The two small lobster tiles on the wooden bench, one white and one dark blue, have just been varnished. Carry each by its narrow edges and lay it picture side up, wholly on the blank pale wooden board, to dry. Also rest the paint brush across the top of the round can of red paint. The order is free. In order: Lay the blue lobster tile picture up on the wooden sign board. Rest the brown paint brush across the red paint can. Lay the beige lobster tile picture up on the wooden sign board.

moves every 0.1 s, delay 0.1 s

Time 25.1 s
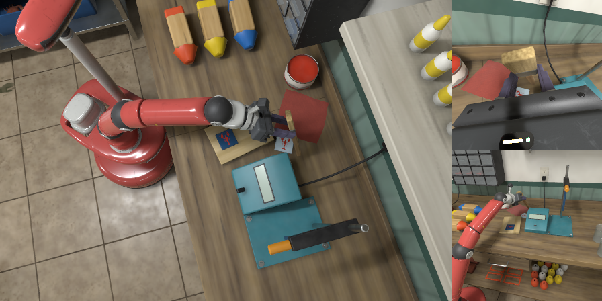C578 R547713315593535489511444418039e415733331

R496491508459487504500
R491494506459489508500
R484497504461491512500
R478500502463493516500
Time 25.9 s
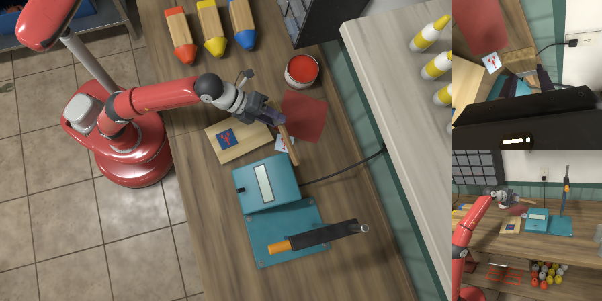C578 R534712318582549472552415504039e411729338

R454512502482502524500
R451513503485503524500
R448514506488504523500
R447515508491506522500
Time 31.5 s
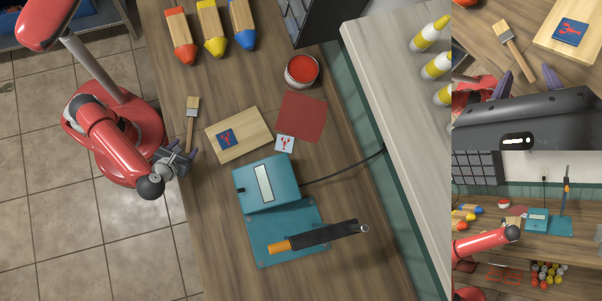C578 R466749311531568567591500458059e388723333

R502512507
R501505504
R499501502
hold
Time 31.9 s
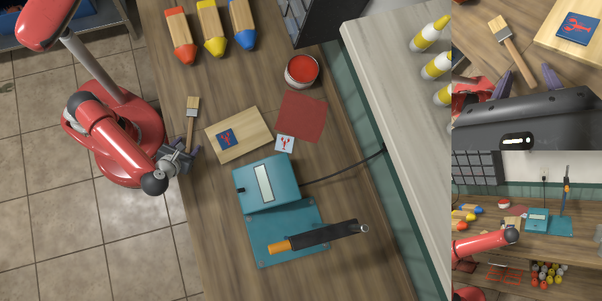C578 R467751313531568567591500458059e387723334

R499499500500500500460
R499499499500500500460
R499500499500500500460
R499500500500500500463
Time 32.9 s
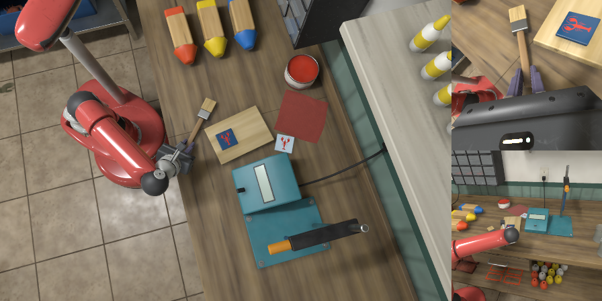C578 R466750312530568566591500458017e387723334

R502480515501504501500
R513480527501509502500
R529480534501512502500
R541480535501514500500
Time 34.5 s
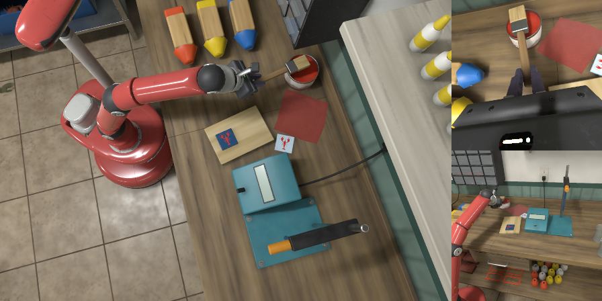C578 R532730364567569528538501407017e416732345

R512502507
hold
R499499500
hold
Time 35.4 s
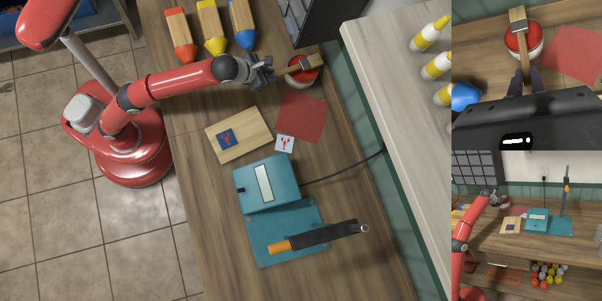C578 R539735366569568527536501407017e421734346

R499502500
R499501500500500500528
hold
hold
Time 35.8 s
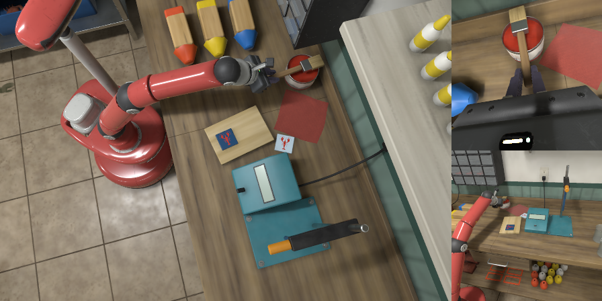C578 R539736366569567527536501407041e420733346

hold
hold
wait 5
R492493497500500500525
R485486494
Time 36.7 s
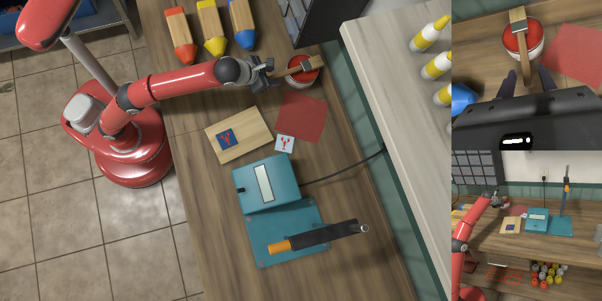C578 R539736366569568527536501407046e419733346

R476480489500502500500
R474481482501505500500
R484492468501510499500
R500506454501515499500
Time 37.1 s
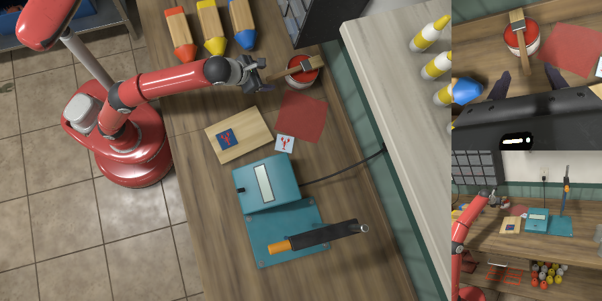C578 R530729358571567523529501404070e410728344

R510516447500517499500
R511516447500517499500
R509515446499517499500
R508515446499516499500
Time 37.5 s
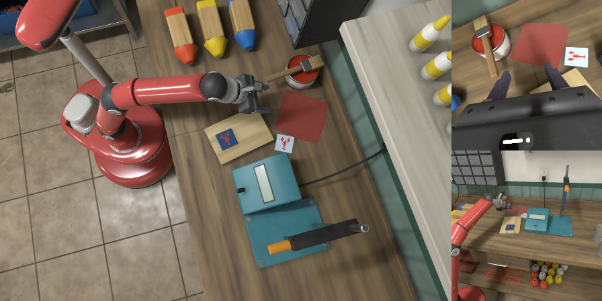C578 R535736336575566505505501400070e409728342

R508516448499515498500e507503500
R508516452499514499500e510504506
R507514465499511499500e512505507
R506512476499507499500e510504504
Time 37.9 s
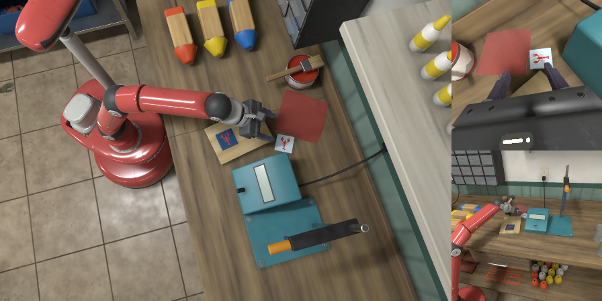C578 R539743317575565489485501401070e413730343

R502506488e506503502
R500502495500501500500
R499499500
hold
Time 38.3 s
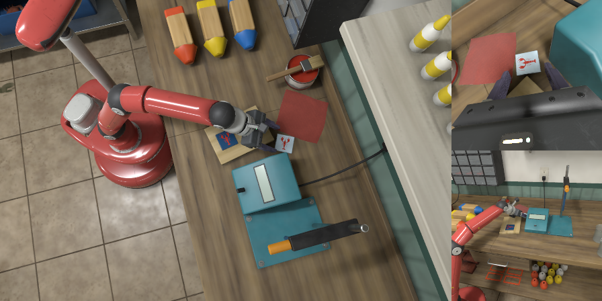C578 R540745314575565487483500402070e414730343

R500500500
R504503499
R509508497500501500500
R513512496
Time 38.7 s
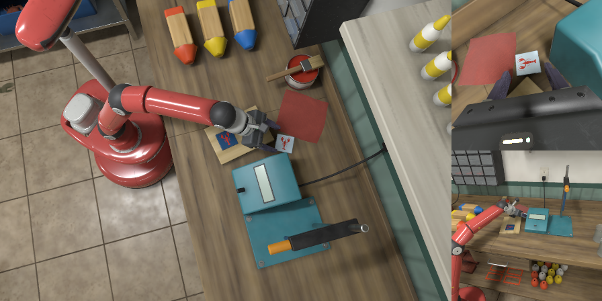C578 R542747313575565487482500402070e416732343

R514513496
R510510497500501499500
R505506499
R501501500
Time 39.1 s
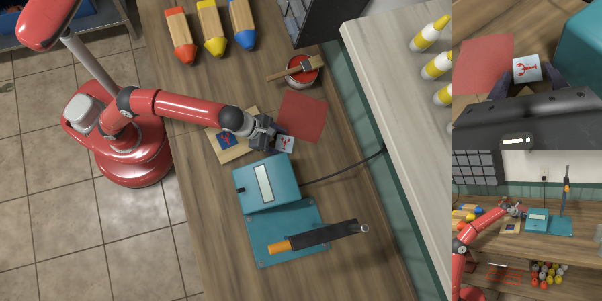C578 R546751312575564486481500402070e420734343

hold
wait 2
R500501500500500500479
hold
hold
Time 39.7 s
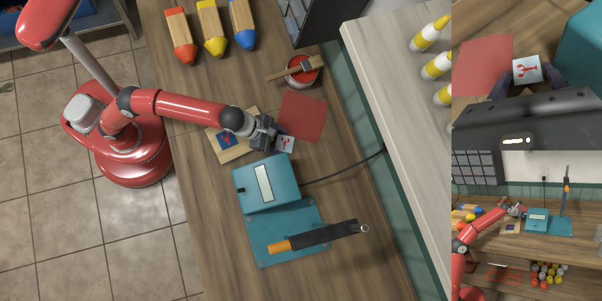C578 R547751313576564486481501402060e420734343

hold
R498498499500500501490
R498492499499500501490
R497481500499498500500
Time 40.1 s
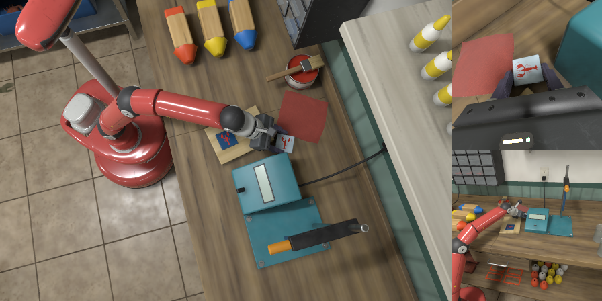C578 R547750312575565486481500402059e421734343

R495470502500496500500
R487471505501491500500
R477483510500483500500
R467493515500478499500
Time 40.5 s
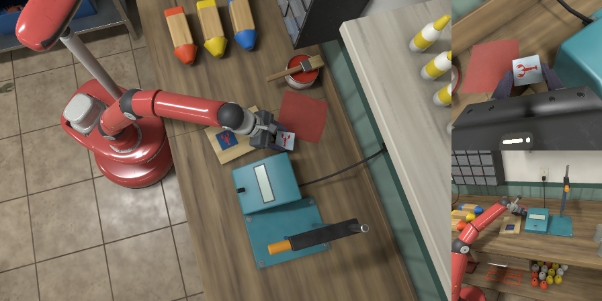C578 R542741315576565496494500400059e418733340

R463499516500476499500
R461502516501476500500
R460503515501477500500
R464502512500480500500
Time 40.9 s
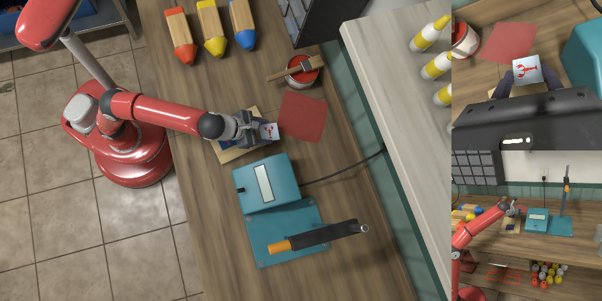C578 R527741321574564521528500404059e404727337

R471501509500485500500
R482501505500491501500
R491500502500496501500
hold
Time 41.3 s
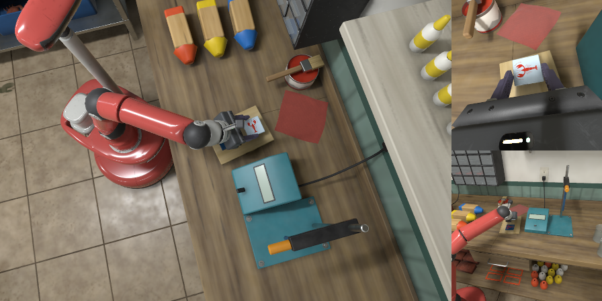C578 R519742324570564532541500409059e399725337

hold
hold
hold
R497507499500499500500
R495513500
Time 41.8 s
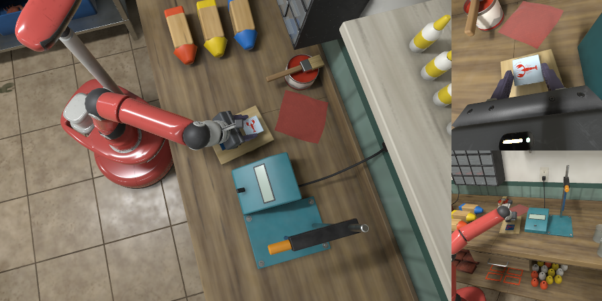C578 R518743324569564532542500409059e399725337

R496512500501499499500
R498507500
hold
R499501500500500500517
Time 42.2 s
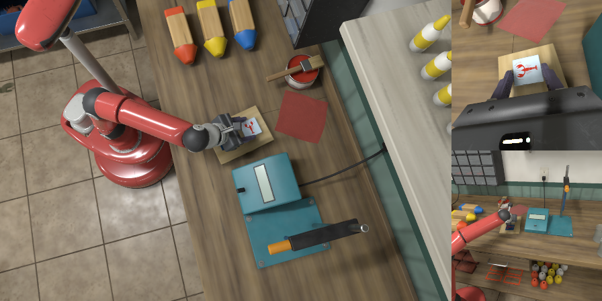C578 R518747324569564534543501410059e397724337

hold
hold
hold
hold
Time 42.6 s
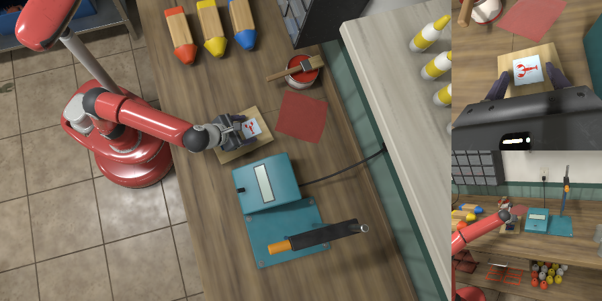C578 R518747324569564534543501410076e397724337

hold
R500488500
R503478503500502501484
R517481513500508502500
R532491524500514503465
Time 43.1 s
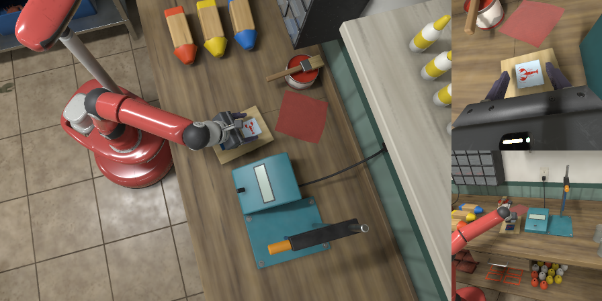C578 R523741328570565528536501407054e400725338

R543500530500517503500
R546505528499518501500
R549510526499518500500
R548512522499516499500
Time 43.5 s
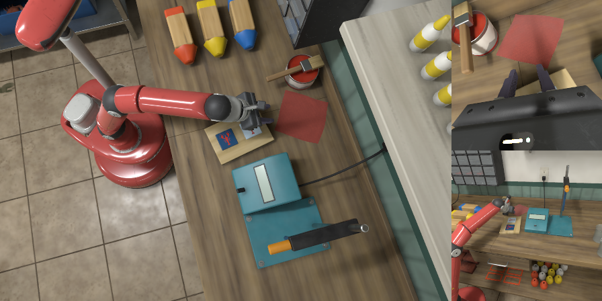C578 R543744339573567510512501401040e415731343

R539516515499511499500
R528518508500506499500
R515514502500503499500
R506508499500501499500
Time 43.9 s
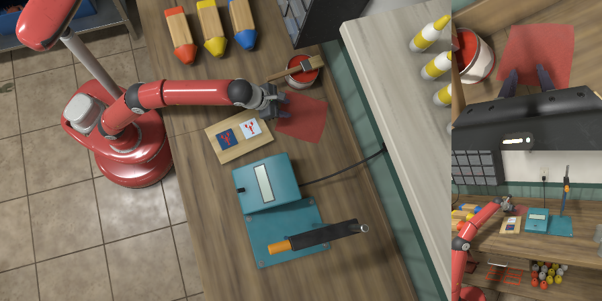C578 R553751342574567503504501400040e426738347

R501502496500498499500
R500501492500496499500
R500501486500495498500
R499501483500494498500
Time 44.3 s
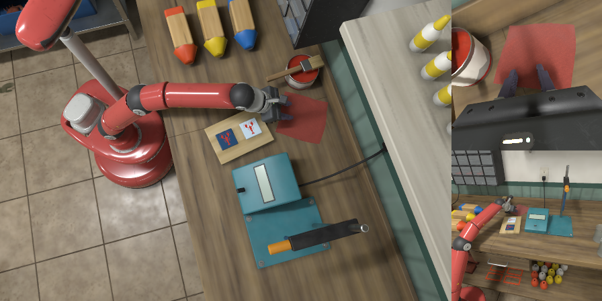C578 R554751340575565506508500400040e426738345

R499501480500493498500
R500501481501492499500
R500501481501492499500
R499499483500493499500
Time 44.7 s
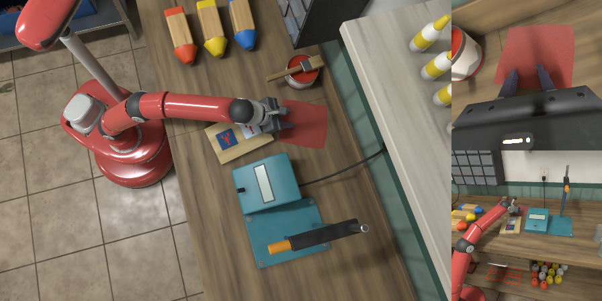C578 R554751331576563516520501402040e427739338

R492490488500496499500
R487480493
R488481497
hold
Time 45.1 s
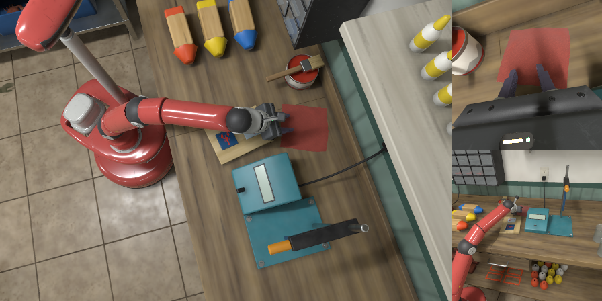C578 R551745329576563517522500402040e426738336

hold
R499499500
hold
hold
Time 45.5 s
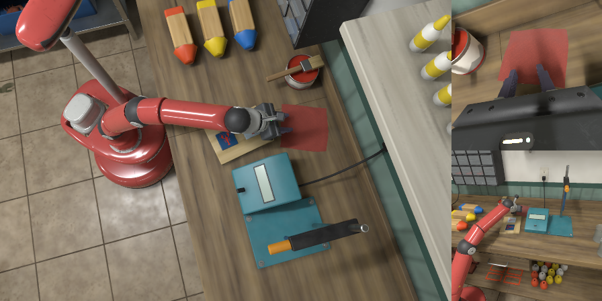C578 R551746329576563517522501402040e426738336

hold
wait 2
R502501509500506500500
R505504518500511500500
R507508525500515500500
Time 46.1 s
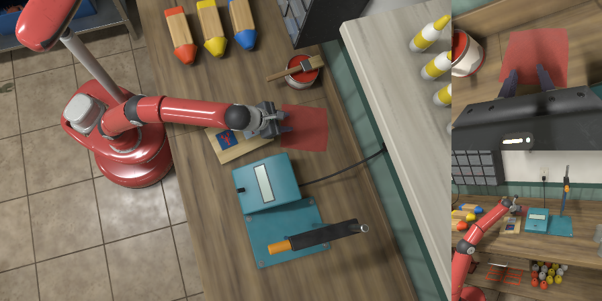C578 R552747332577563512515501401040e425737340

R508511521500515500500
R507510514500510499500
R504507504
R500503496500499500500
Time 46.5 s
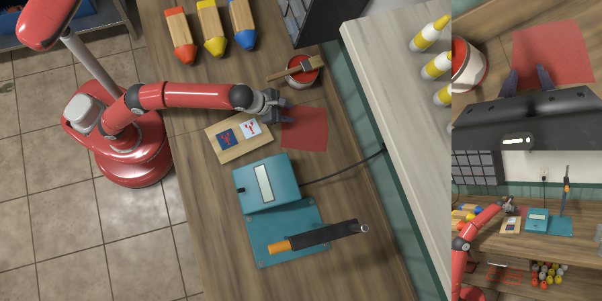C578 R555751338578563500500501400040e425737347

R498501494500496501500
R498501490500494501500
R498501488500492501500
R497501486500491501500
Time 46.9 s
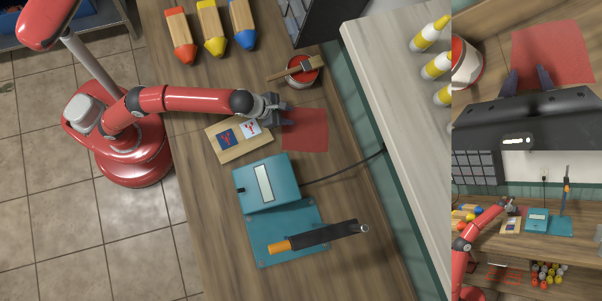C578 R555751334577563508509500400040e426738343

R496499487500492501500
R491489490500495501500
R487480495
R488481499
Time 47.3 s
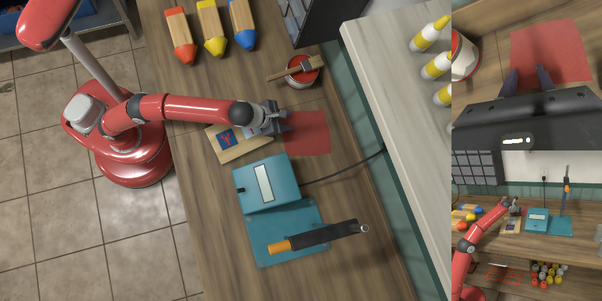C578 R551746331576564512516501401040e426738339

hold
hold
hold
hold
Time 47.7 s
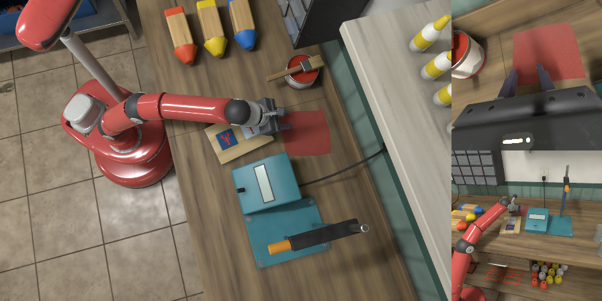C578 R551746331576564512515501401040e426738339

hold
R491492499500500500520
R482484498500500500540
R469474497500500501540
R459471497499500502540
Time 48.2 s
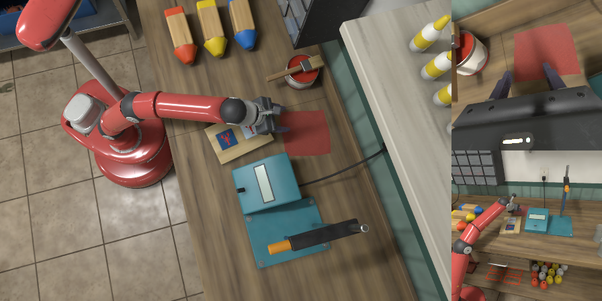C578 R544740330575565512515501401079e420734339

R451469499499501504531
R447471501499501506500
R446475503499501507500
R445478505499502508500
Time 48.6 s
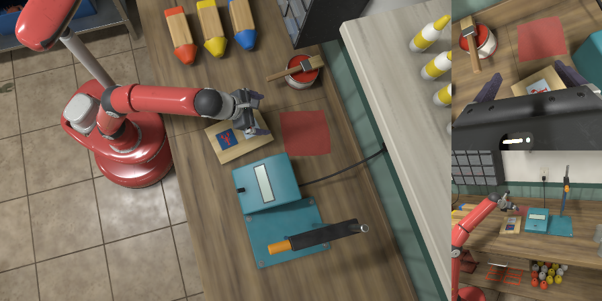C578 R523728331571570510514500401110e406727341

R444480506499502508500
R447482506499502508500
R457487505500501507500
R470492504500501506500
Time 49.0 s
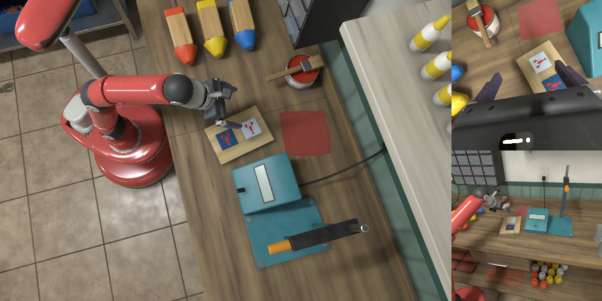C578 R501721333563577508511501401110e393723344

R485497502
hold
hold
R499499500
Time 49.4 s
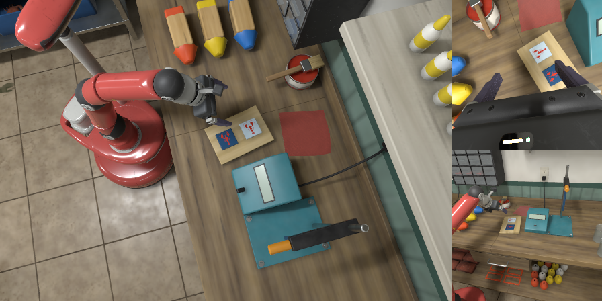C578 R499721334561579507511501401110e392723344

hold
hold
hold
hold
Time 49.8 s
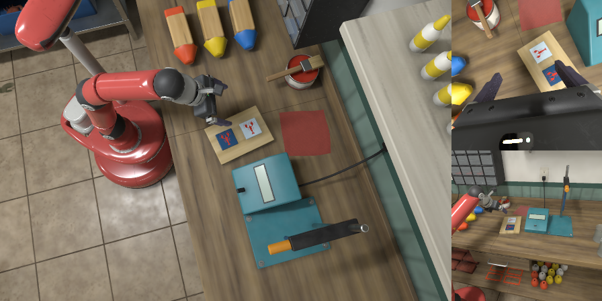C578 R499720334561579507511501401110e392723344

hold
hold
hold
hold
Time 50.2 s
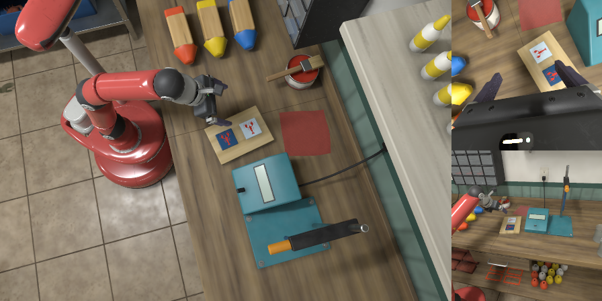C578 R499720334561579507511501401110e392723344

done
